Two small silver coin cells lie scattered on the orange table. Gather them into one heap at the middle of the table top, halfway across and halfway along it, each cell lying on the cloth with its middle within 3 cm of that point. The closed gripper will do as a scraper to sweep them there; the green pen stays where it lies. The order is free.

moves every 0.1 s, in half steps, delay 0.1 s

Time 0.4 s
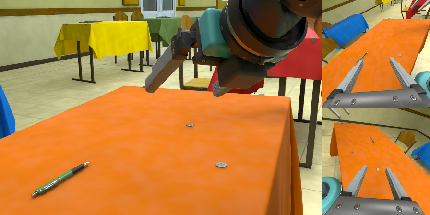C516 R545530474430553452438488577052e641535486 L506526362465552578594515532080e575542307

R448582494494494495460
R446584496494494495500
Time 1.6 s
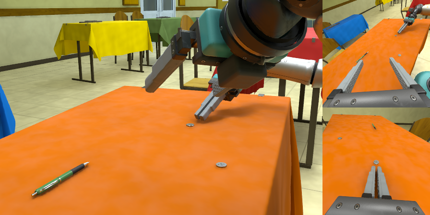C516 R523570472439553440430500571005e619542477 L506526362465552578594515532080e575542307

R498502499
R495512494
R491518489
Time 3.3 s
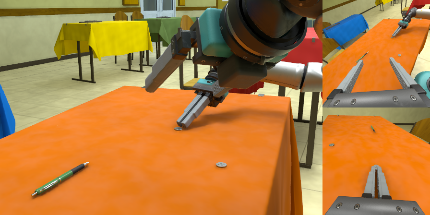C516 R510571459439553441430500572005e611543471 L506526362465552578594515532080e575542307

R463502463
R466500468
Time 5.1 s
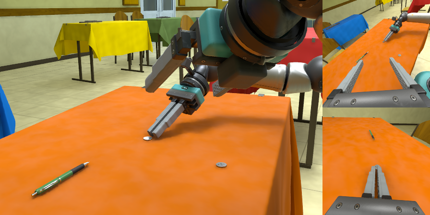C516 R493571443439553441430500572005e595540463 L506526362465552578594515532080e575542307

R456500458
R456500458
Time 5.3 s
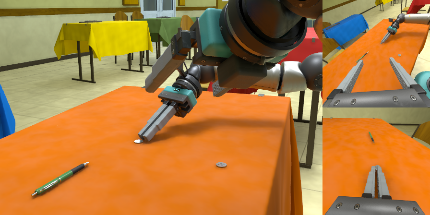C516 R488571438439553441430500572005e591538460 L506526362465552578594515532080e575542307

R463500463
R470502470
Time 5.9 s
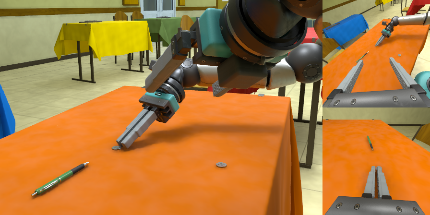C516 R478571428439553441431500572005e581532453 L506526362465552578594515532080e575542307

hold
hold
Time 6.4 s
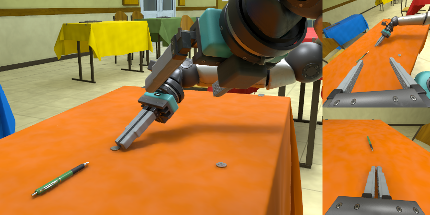C516 R478571428439553441431500572005e581532453 L506526362465552578594515532080e575542307

Re500484530
Re499484529
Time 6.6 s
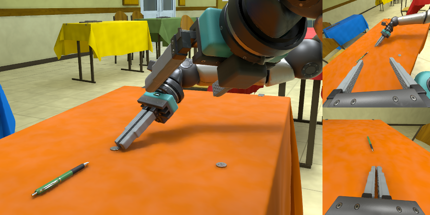C516 R478571428439553441431500572005e581530455 L506526362465552578594515532080e575542307

Re497484525
R500500500500498500500e495480524
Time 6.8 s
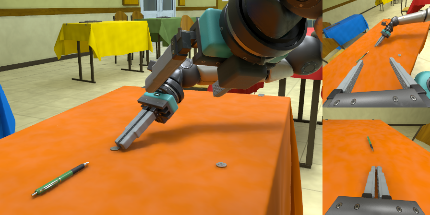C516 R478571428439553441431500572005e581529459 L506527362465552578594514532080e575542307

Re495478521
R501500498e496476519
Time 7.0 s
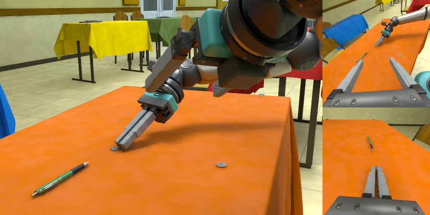C516 R478571428439553441430500572005e580527461 L506527362465552578594514532080e575542307

R501502498e494476518
Re494476515
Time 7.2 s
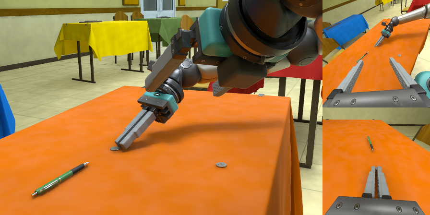C516 R478571428439553441430500572005e580524463 L506526362465552578594515532080e575542307

Re493476513
Re493476510
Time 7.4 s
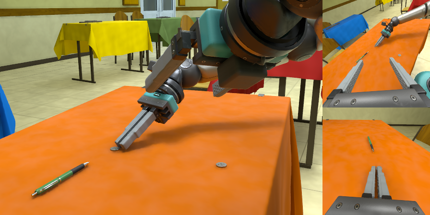C516 R478571428439553441430500572005e579522465 L506526362465552578594515532080e575542307

R501502498e491478509
Re491478509
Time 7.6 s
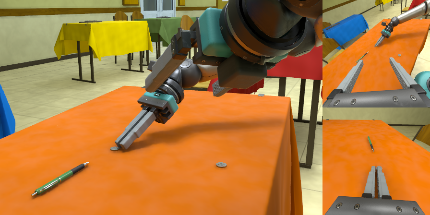C516 R478571428439553441430499572005e579519466 L506526362465552578594515532080e575542307

Re491478506
Re489478502
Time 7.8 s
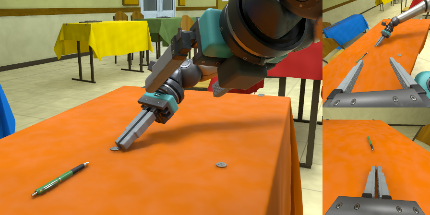C516 R478571428439553441431499572005e578516467 L506527362465552578594514532080e575542307

Re490478500
R500500497498500499500e488478499
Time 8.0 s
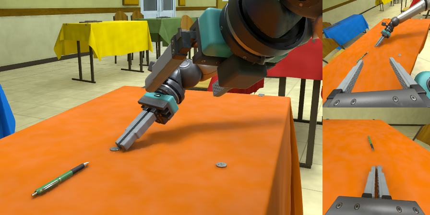C516 R478571428439553441430499572005e577514468 L506526362465552578594515532080e575542307

Re488480499
Re491480499
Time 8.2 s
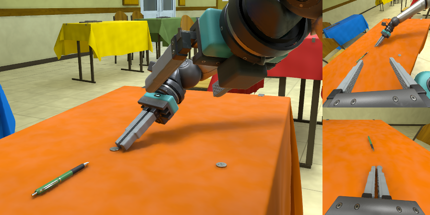C516 R478571428439553441431500572005e576512468 L506527362465552578594514532080e575542307

Re491480496
R501500498e489480495
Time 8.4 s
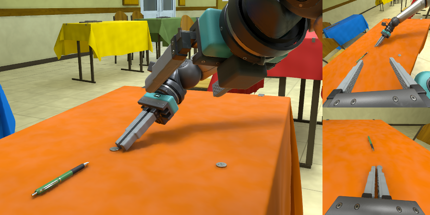C516 R478571428439553441431500572005e575510468 L506526362465552578594514532080e575542307

Re491482496
R502498501
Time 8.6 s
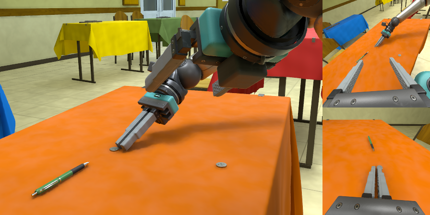C516 R478571428439553441430500572005e574507467 L506526362465552578594515532080e575542307

R503490502
R508484503501502498500
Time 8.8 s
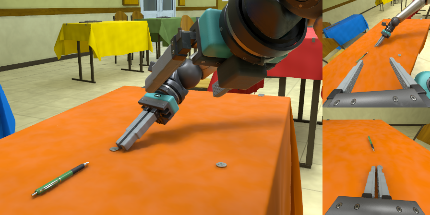C516 R478571428439553441430500572005e573506467 L506527362465552578594514532080e575542307

R514484498502510497500
R523484489502520494500
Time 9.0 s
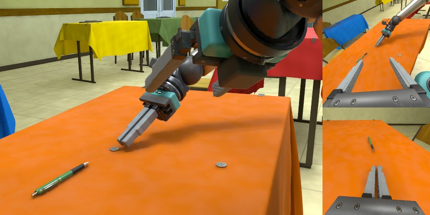C516 R479569428438554442432500573005e574504469 L506527362465552578594514532080e575542307

R537484483503528492500
R549482476504532491500
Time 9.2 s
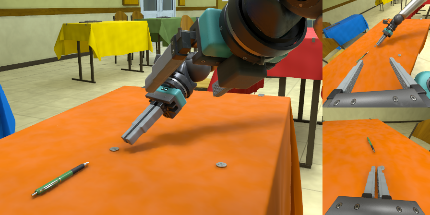C516 R482567427435556449439501579005e575499473 L506526362465552578594515532080e575542307

R557484472504534491500e509452519
R561488470501536491500e509470514
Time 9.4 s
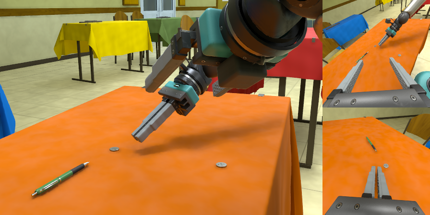C516 R487565424430558458449501586005e577493477 L506526362465552578594515532080e575542307

R566490471502536494500e502482504
R567492469504536495500e495496494
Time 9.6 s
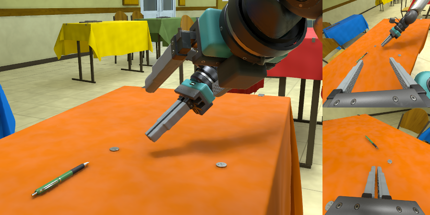C516 R495564421427561469462502592005e578489478 L506527362465552578594514532080e575542307

R568494468504536495500
R568500468502536497500
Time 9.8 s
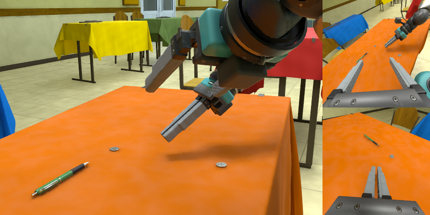C516 R502563418425562480475502597005e578488478 L506526362465552578594515532080e575542307

R568502468501536498500
R567504469500538500500
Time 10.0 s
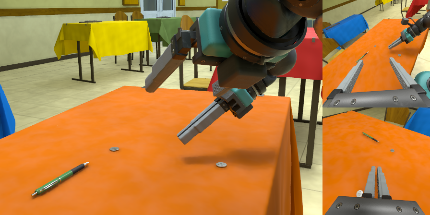C516 R510563414423563490488501599005e576490476 L506526362465552578594515532080e575542307

R564508473502538501500
R562512473503538502500
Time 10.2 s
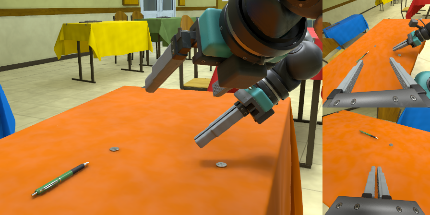C516 R517563410423563501502501600005e573495471 L506526362465552578594515532080e575542307

R558516475502538504500
R551518478502536504500e479548423
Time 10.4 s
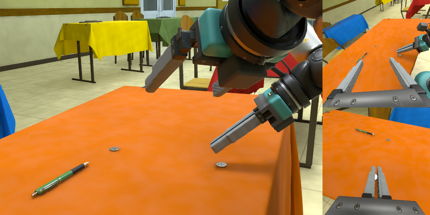C516 R524565407423562512516500599005e570501464 L506527362465552578594515532080e575542307

R539518484504530505500e486538431
R529516487504524505500e496538445
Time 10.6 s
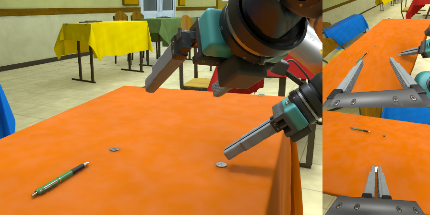C516 R529567405424561522528500596005e568507456 L506527362465552578594514532080e575542307

R521514491502518504500e500530463
R512508497500512503500
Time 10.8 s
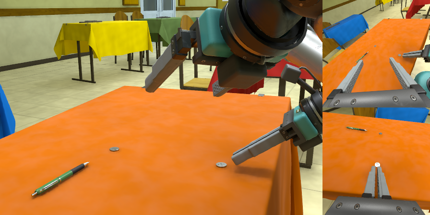C516 R532569403425559529536500593005e567511450 L506526362465552578594515532080e575542307

R504504498
hold
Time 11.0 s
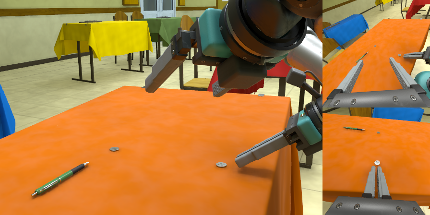C516 R533569403426558532540500592005e568513447 L506527362465552578594515532080e575542307

R500500500
hold
R500504503
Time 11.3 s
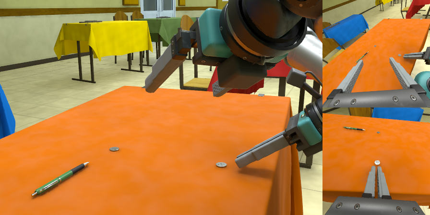C516 R533569403426559532540500592005e568513447 L506527362465552578594515532080e575542307

R498512506500498500500
R497516508
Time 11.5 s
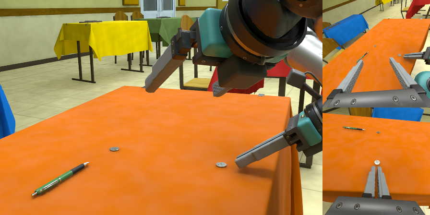C516 R533570403425559532540500592005e568513447 L506527362465552578594515532080e575542307

R498510506
hold
